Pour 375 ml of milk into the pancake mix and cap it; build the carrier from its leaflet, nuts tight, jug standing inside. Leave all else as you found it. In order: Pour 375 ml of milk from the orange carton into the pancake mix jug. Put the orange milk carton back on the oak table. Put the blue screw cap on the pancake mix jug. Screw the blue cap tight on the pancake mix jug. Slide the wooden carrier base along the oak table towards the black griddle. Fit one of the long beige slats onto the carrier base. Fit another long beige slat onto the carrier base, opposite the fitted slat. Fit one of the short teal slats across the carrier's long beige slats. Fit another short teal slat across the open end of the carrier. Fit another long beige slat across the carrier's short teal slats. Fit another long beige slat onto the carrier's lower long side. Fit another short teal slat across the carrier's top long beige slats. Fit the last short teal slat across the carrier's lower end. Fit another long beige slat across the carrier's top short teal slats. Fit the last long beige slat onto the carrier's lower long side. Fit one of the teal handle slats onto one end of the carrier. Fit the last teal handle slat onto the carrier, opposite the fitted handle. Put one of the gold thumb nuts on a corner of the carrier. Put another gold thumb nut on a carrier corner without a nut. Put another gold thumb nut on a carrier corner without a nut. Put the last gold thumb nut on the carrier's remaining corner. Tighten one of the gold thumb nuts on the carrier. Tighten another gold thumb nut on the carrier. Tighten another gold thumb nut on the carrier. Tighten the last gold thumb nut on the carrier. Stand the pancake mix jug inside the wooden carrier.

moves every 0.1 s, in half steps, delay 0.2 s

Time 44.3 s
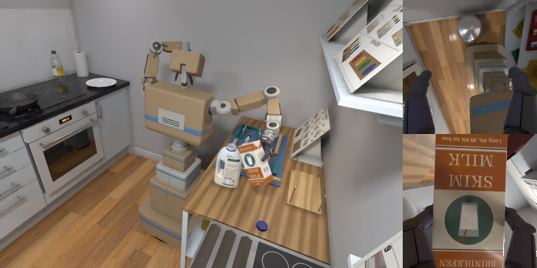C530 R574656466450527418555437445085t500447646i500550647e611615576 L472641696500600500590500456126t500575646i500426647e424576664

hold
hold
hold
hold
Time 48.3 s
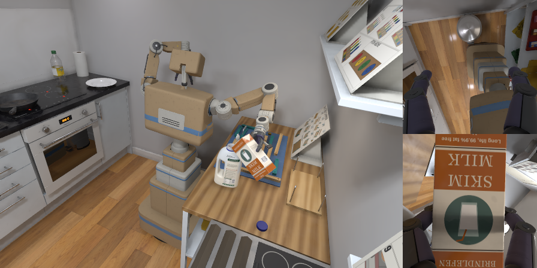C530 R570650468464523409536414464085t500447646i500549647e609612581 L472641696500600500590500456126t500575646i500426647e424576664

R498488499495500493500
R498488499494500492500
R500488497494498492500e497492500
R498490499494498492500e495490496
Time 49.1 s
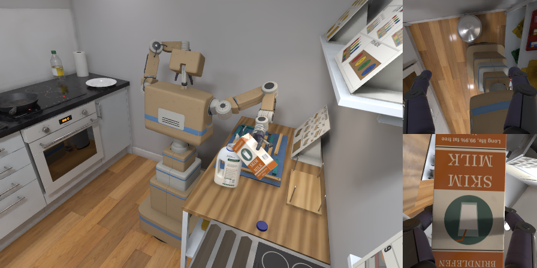C530 R570648468466520408530410470085t500447646i500549647e608610581 L472641696500600500590500456126t500575646i500426647e424576665

R497492500497500497500
R497494500497500497500
R497494500498500496500
hold
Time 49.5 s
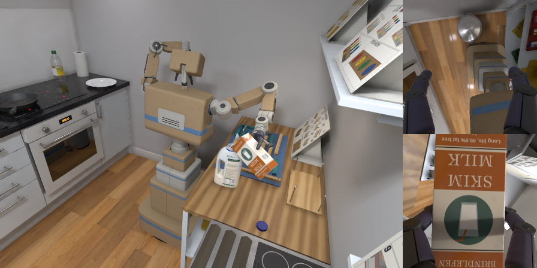C530 R570648468466519408529409471085t500447646i500549647e608610580 L472641696500600500590500456126t500575646i500426647e424576665

R498494499497500497500
R498492499497500497500
hold
hold
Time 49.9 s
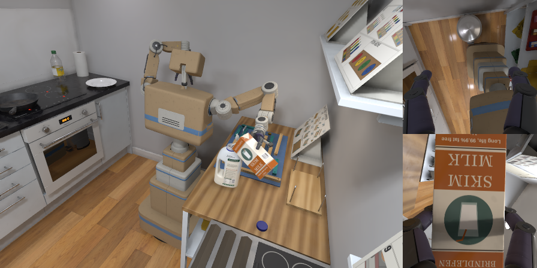C530 R570648468466518408528408472085t500447646i500549647e608610580 L472641696500600500590500456126t500575646i500426647e424576665

R496494499497500497500
hold
R497494500497500497500
R497494500
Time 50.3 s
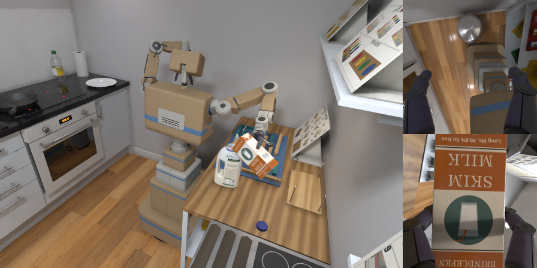C530 R570647468467517407527408473085t500447646i500549647e608610580 L472641696500600500590500456126t500575646i500426647e424576665

R497494500498500496500
R496494499
hold
R496494499498500499500
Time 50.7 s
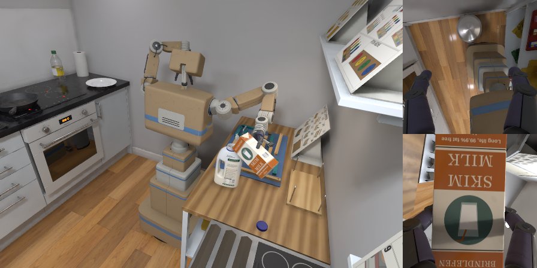C530 R570647468467517407526407474085t500447646i500549647e608610581 L472641696500600500590500456126t500575646i500426647e424576665

hold
R498494499497500497500
R498494499
hold
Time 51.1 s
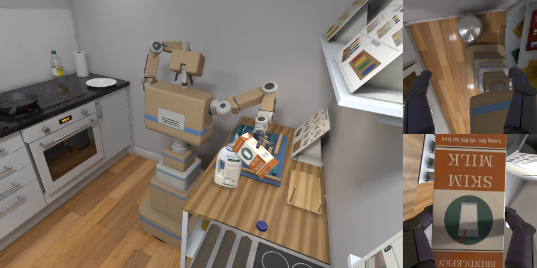C530 R570647468467517407525407474085t500447646i500549647e608610581 L472641696500600500590500456126t500575646i500426647e424576665

hold
R497492500497500497500
hold
hold
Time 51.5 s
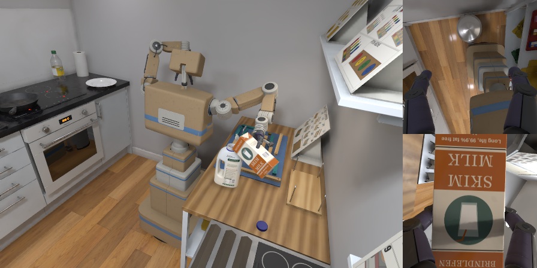C530 R570647468467516407525406475085t500447646i500549647e608611581 L472641696500600500590500456126t500575646i500426647e424576665

R496494499500500497500
R496494499498500496500
hold
hold
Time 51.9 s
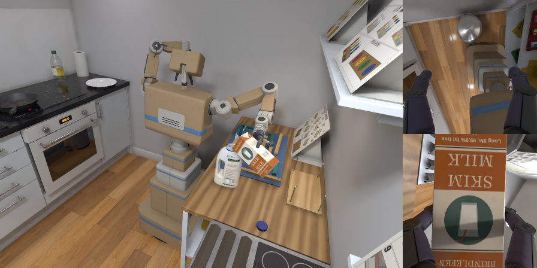C530 R570646468467516407524406476085t500447646i500549647e608611581 L472641696500600500590500456126t500575646i500426647e424576665

hold
hold
R498492499497500497500
hold
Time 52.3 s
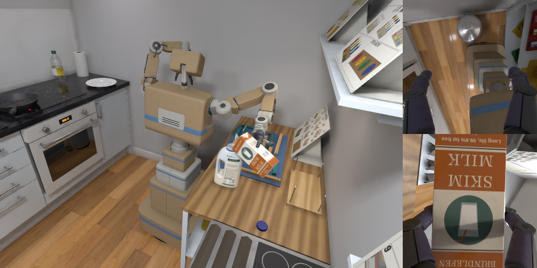C530 R570646468467516407523406476085t500447646i500549647e608611581 L472641696500600500590500456126t500575646i500426647e424576665

R496492499497500497500
R496494499497500497500
R496494499
R497494500498500496500
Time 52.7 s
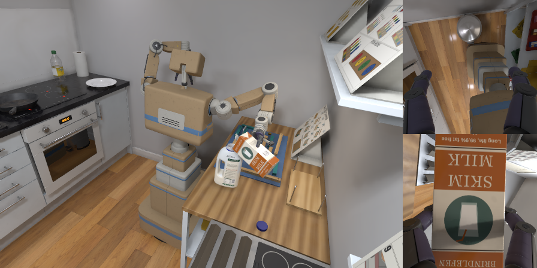C530 R570646468467514407522405478085t500447646i500549647e609611581 L472641696500600500590500456126t500575646i500426647e424576665

hold
R497494500
R496494499498500499500
hold
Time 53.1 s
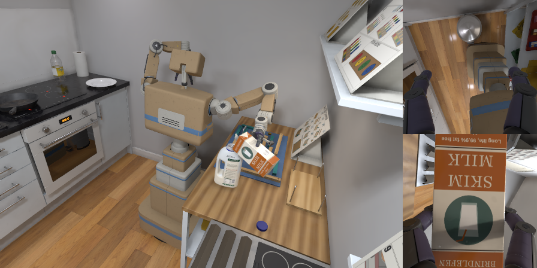C530 R570645468468514406521405479085t500447646i500549647e609611581 L472641696500600500590500456126t500575646i500426647e424576664

R496494499497500497500
hold
R497494500
hold
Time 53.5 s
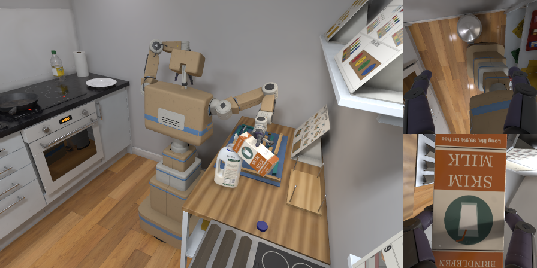C530 R570645468468513406520404480085t500447646i500549647e609611581 L472641696500600500590500456126t500575646i500426647e424576664

R498494499498500499500
hold
R496494499497500497500
hold
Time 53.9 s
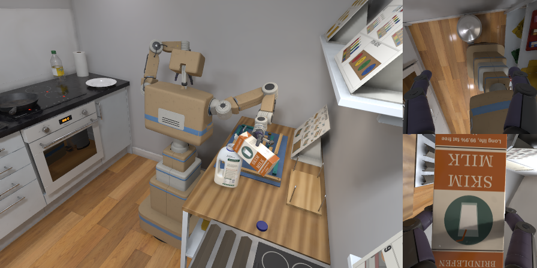C530 R570645468468513406520404480085t500447646i500549647e609611581 L472641696500600500590500456126t500575646i500426647e424576664

hold
R497494500500500497500
hold
R497494500497500497500
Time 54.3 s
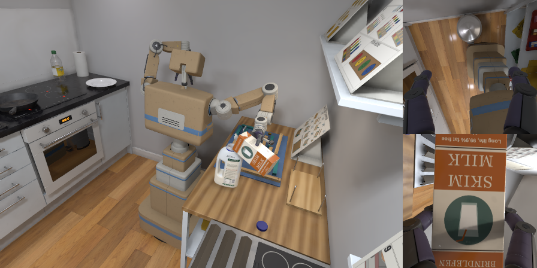C530 R570645468468512406519404481085t500447646i500549647e609612581 L472641696500600500590500456126t500575646i500426647e424576664

hold
hold
hold
R496494499
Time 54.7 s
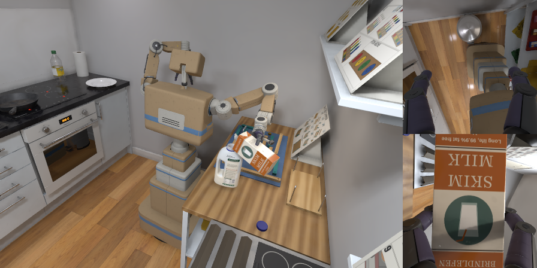C530 R570644468468511406518403482085t500447646i500549647e609612581 L472641696500600500590500456126t500575646i500426647e424576664

R494494500
hold
hold
hold
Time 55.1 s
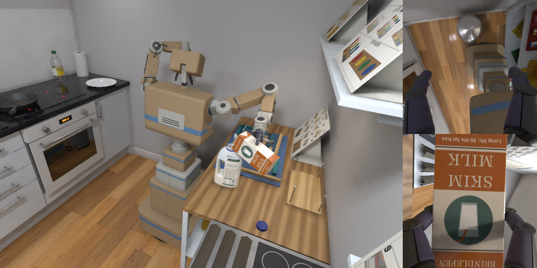C530 R570644468468511406518403482085t500447646i500549647e609612581 L472641696500600500590500456126t500575646i500426647e424576664

hold
hold
R494496500
hold
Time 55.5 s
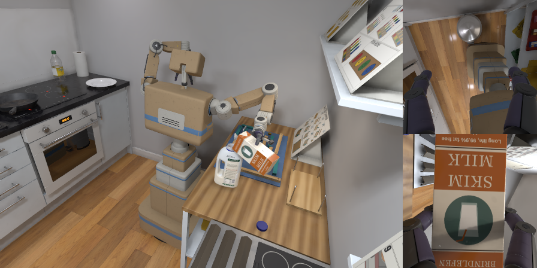C530 R570644468468511406518403482085t500447646i500549647e609612581 L472641696500600500590500456126t500575646i500426647e424576664

hold
hold
hold
hold
